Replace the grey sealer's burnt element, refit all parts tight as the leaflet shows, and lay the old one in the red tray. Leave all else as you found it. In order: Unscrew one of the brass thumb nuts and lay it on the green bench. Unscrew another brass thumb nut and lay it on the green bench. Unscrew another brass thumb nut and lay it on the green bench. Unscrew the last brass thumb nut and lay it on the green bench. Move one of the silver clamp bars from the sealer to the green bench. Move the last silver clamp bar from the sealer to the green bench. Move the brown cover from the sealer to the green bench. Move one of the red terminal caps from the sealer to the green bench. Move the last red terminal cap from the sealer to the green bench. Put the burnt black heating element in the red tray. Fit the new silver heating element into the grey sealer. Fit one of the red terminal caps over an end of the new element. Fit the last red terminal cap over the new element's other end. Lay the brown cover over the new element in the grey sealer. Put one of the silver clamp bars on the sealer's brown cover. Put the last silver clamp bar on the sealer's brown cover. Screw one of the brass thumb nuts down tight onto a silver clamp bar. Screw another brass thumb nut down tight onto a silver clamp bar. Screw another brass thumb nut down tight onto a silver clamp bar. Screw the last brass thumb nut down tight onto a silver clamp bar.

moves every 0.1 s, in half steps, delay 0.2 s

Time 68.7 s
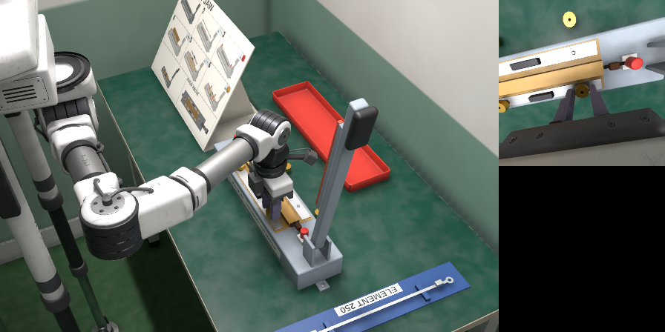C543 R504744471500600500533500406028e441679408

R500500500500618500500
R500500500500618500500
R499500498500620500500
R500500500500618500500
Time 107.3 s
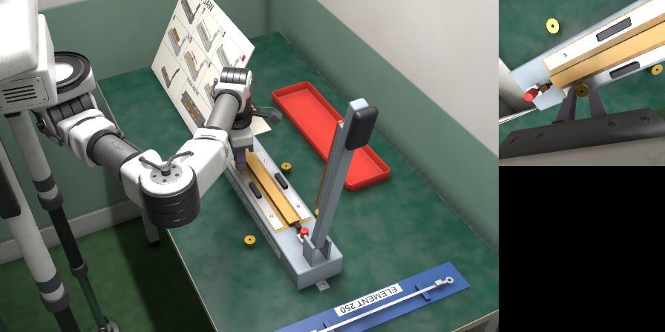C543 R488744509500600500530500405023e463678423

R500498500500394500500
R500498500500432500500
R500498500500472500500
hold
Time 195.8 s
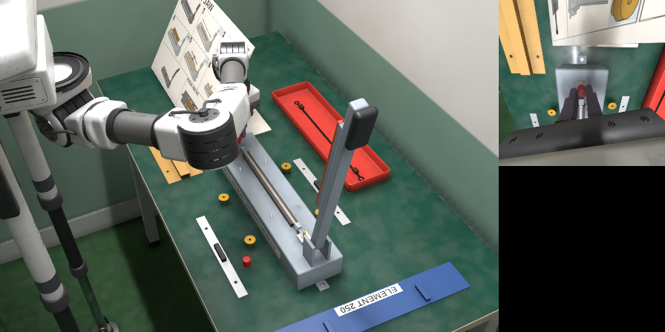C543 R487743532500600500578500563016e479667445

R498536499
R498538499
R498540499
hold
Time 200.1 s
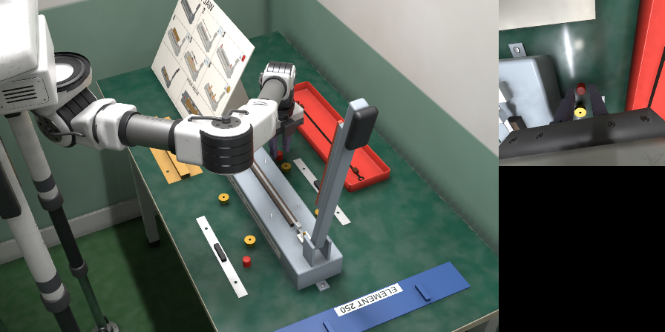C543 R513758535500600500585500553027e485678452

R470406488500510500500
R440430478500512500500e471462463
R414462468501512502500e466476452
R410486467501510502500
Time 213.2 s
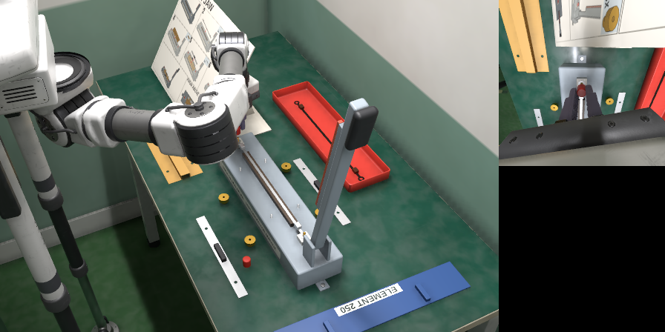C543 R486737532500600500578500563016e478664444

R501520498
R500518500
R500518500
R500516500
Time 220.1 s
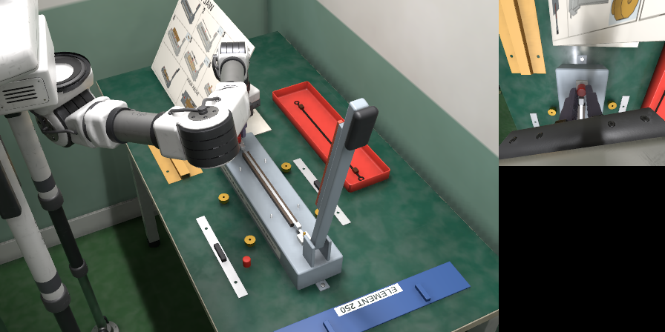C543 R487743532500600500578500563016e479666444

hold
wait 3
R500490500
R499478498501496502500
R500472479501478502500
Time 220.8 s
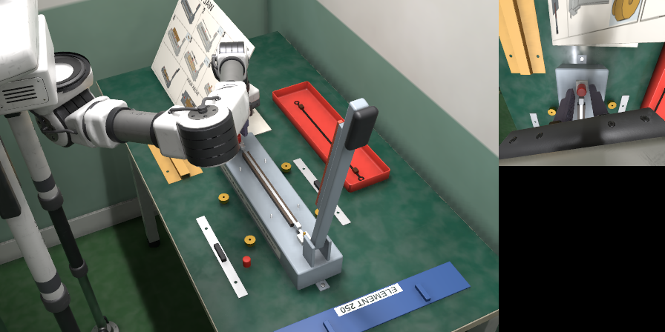C543 R487743532500600500578500563028e479666445

R502474456502458501500
R505484424503438503500
R505494401504424505500e433532411
R506500388502416506500e424536409
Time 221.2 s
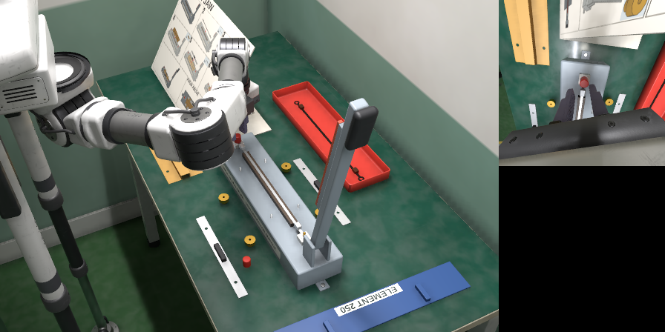C543 R487738528499600501568500573028e475664440

R504500389502414506500e423534420
R504500389500414506500e425528432
R506502388500414506500
R506502388500414506500
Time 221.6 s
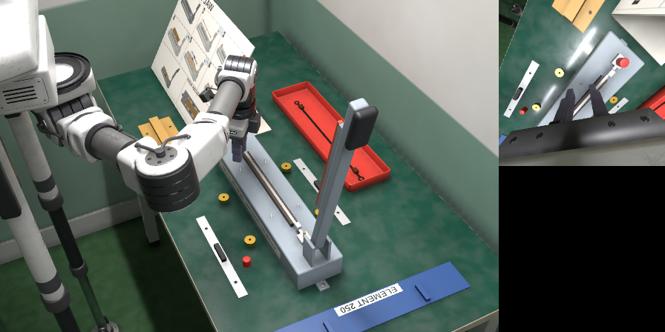C543 R488737507495600501519500598028e460671422

R506500388497414505500
R506500388497414505500
R506500388495414504500
R504502389495414504500
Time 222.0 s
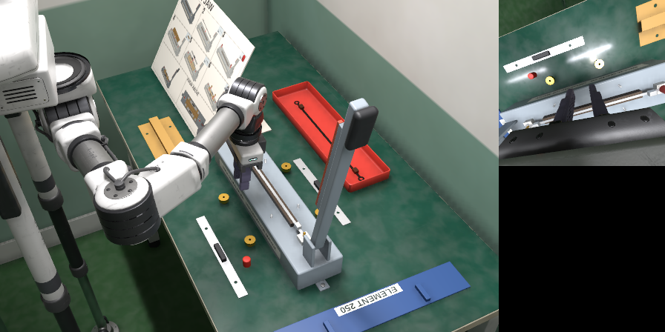C543 R489737484491600497460500592028e445675411

R504506391493412504500
R504530405493406504500
R504556426492402502500
R501572458492412500500
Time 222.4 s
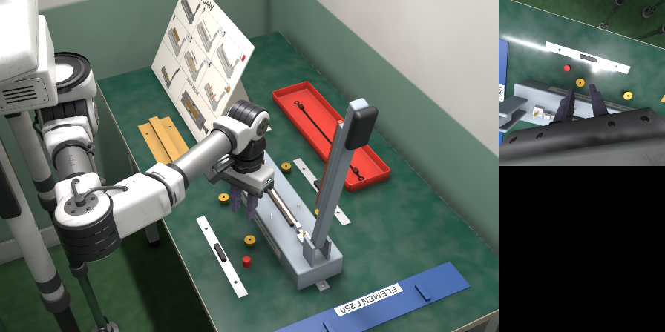C543 R489738462492599488415500553028e431677405

R501572483494430500500e483532492
R499556498496452499500e493526496
R500536500498470501500e495514497
R498516501498486501500e498506499
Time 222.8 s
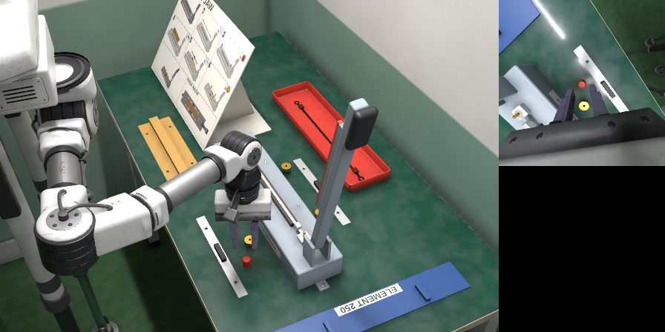C543 R490750451501598481400500496028e424682403

hold
hold
hold
hold
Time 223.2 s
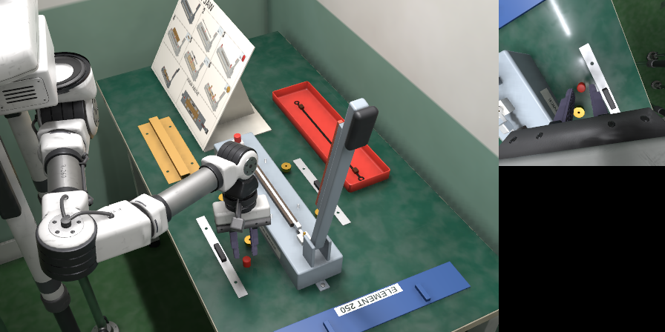C543 R490755451503598480402500482028e423684402

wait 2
R502512499
R503526497
R503532497
R501528498
R500518500
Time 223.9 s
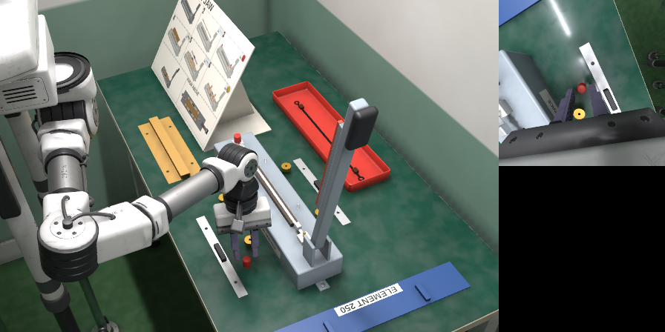C543 R490757451503598480402500483028e424685402

hold
hold
R500498500500500500481
hold
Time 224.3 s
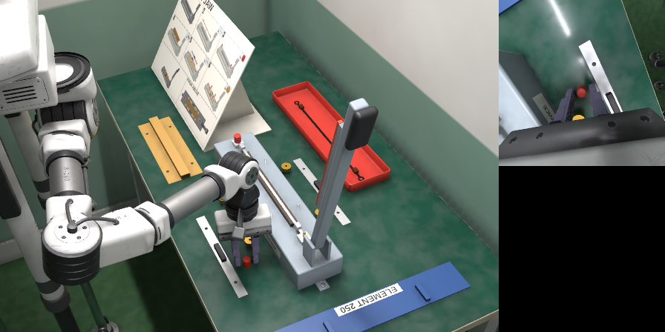C543 R490761451503598480402499483028e424687403

R500500500
hold
hold
hold
hold
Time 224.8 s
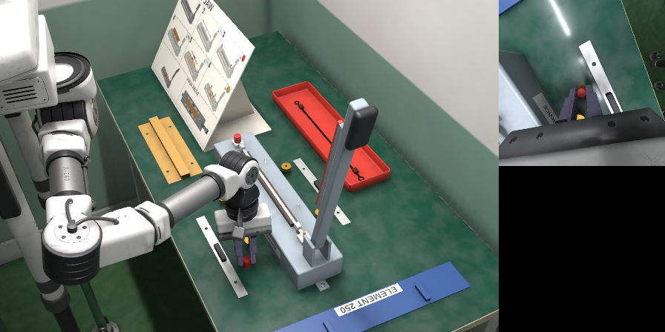C543 R490761451503598480402499483016e424687403

hold
R502490499
R502478499
R500454500
R500434500
R506412500
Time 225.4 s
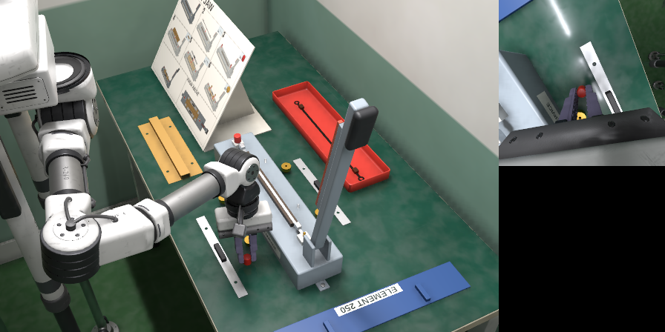C543 R490758451503598480402500483016e424686403

R515406502e501458502
R543418505
R571442509
R595470513500500500500
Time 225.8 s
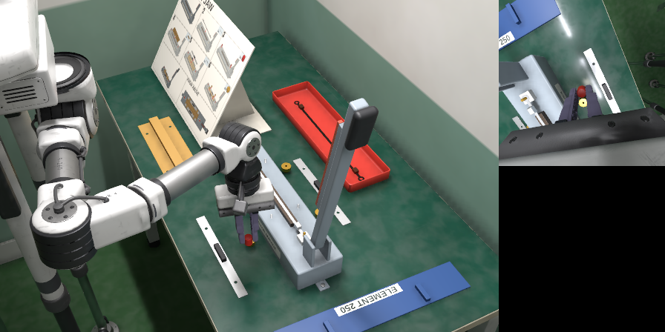C543 R492741451503598480402500482016e424677403

R601490513
R594500511
R579504509
R554510506
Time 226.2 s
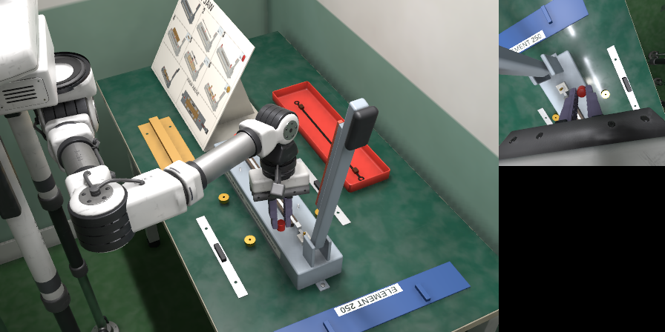C543 R511735453503598480402499483016e438674408

R528514503
R508510500
R502504499
hold
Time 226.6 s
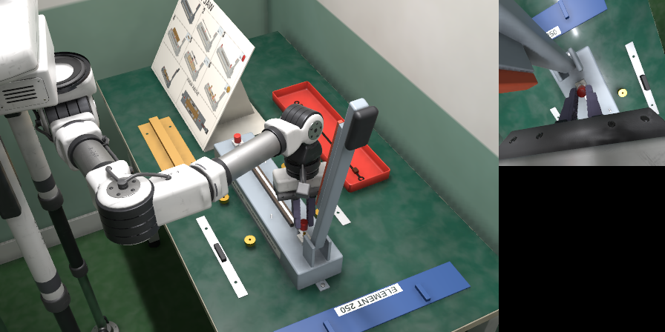C543 R521737454503598480402499483016e447675412

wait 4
R502508499
R502518499
R502522499
R500520500
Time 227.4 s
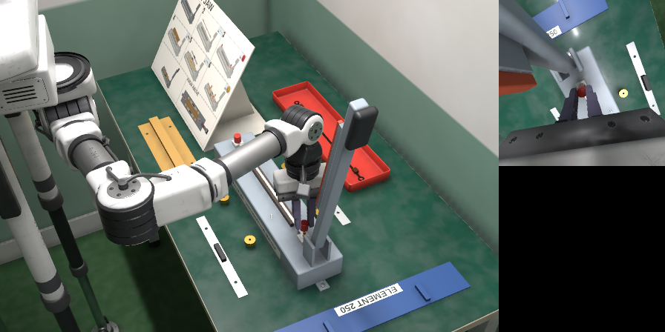C543 R521738454503598480402500483016e447676412

R498518501
R498520501
R500518500
R500518500
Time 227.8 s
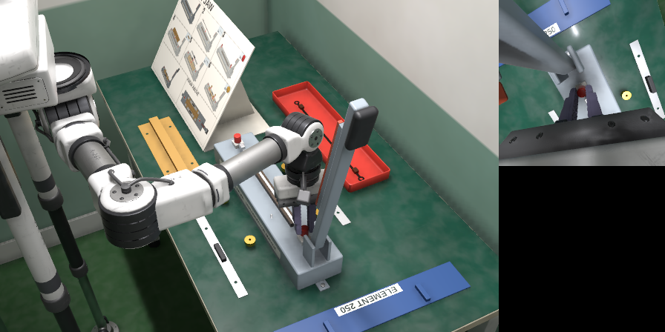C543 R521742454503598480402500483016e448678412

R500522500
R500528500
hold
R500528500
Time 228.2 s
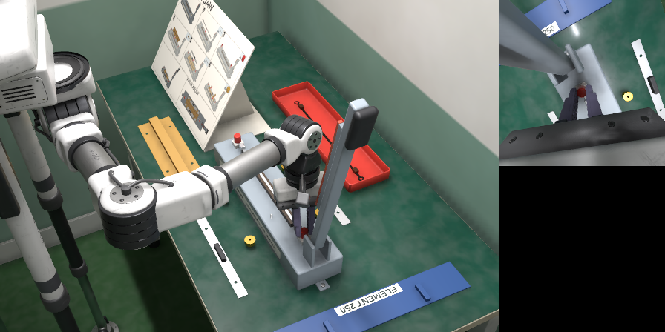C543 R521743454504598480402501483016e448678412

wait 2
R500520500
R500512500
R500504500
R500498500
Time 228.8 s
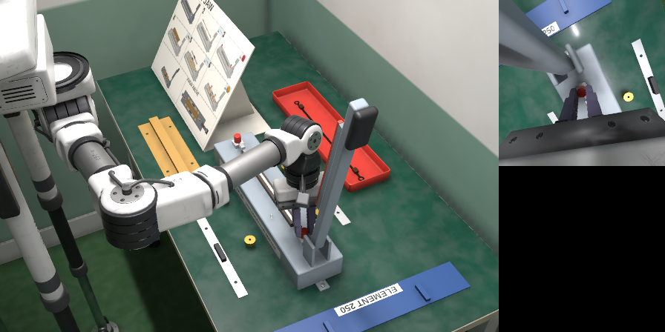C543 R521743454504598480402500483016e448678412

hold
hold
R500498500500500500511
R500500500
hold
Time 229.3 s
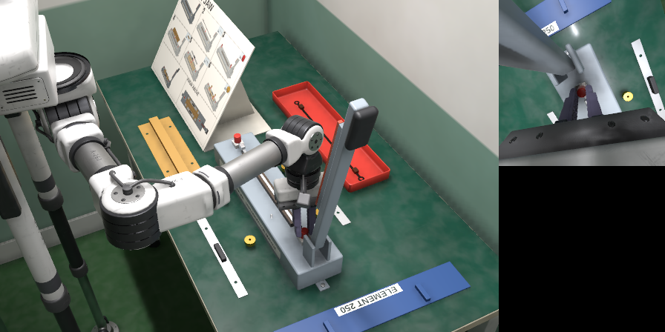C543 R521743454503598480402500483016e448678412

hold
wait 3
R500490500e500504500
R499478504
R491472521502498499500
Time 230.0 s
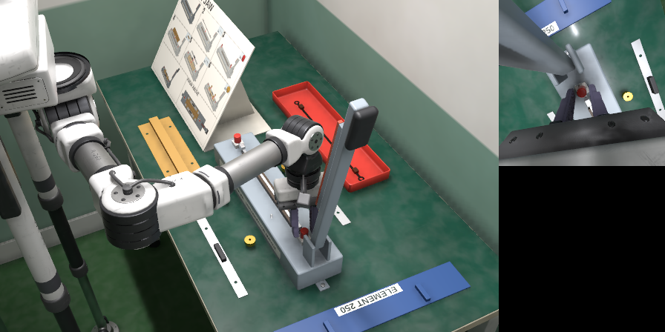C543 R521743454503598480402500483027e448678412

R481472543504494501500
R468482571507492502500
R459492591507492502500
R454500602507492502500
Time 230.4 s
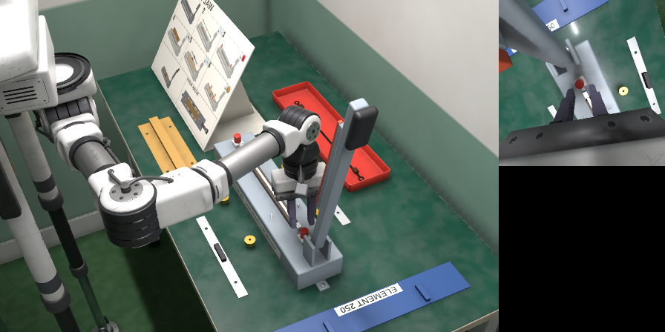C543 R519738458503598482402500481027e448677413

R454500602509490502500
R455500604509490502500
R454500602507490502500
R454500602507492502500
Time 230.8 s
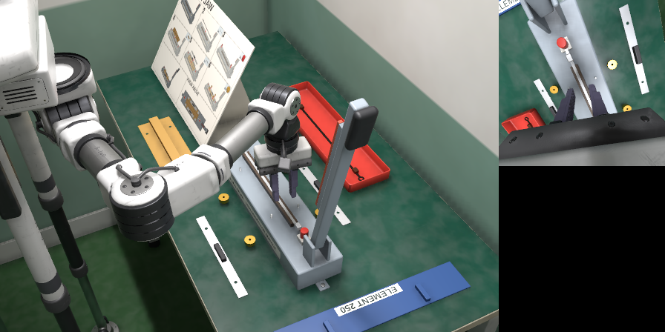C543 R511737478503599487403500475027e453677416

R454500602507492504500e550512538
R455500604509492504500
R455500604509490504500
R454500602507490502500
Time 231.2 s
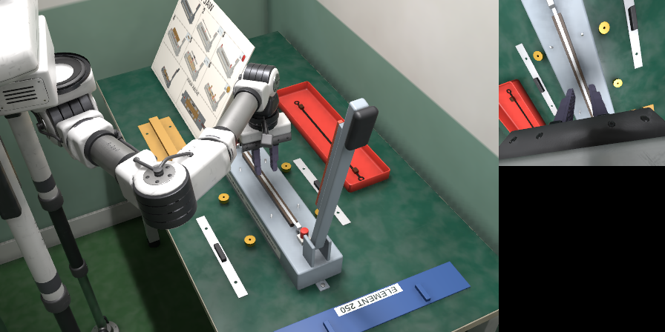C543 R501737499503600491405500469027e462677422

R454500600507490502500
R457500591507492502500
R466500578507494502500
R476500555505496503500
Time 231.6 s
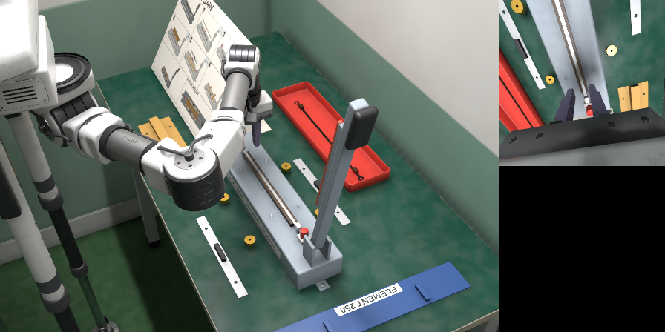C543 R492737519501600496407500462027e474678434

R485502533502496501500
R492500517
hold
hold
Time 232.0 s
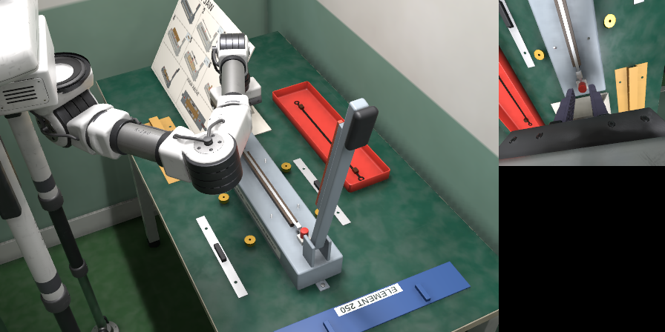C543 R487737532500600500409500459027e480679442

hold
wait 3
R502512499
R502524499
R500532500
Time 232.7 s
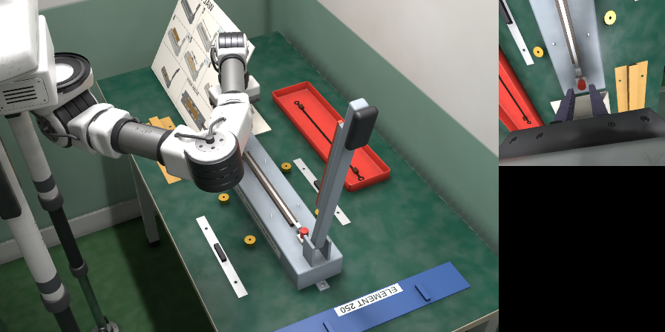C543 R486737532500600500409500459027e480679443

R499530498
R499518498
hold
hold
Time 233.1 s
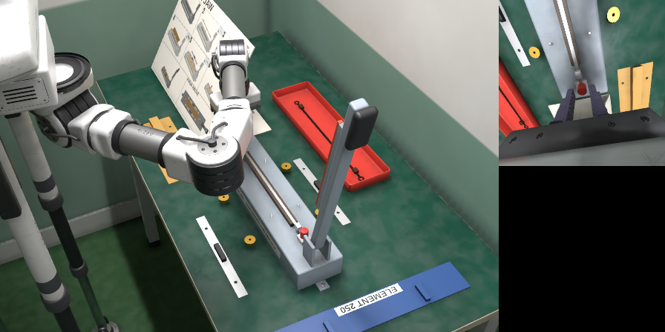C543 R487743532500600500409500459027e481681443

R500500500500500500482
hold
hold
hold
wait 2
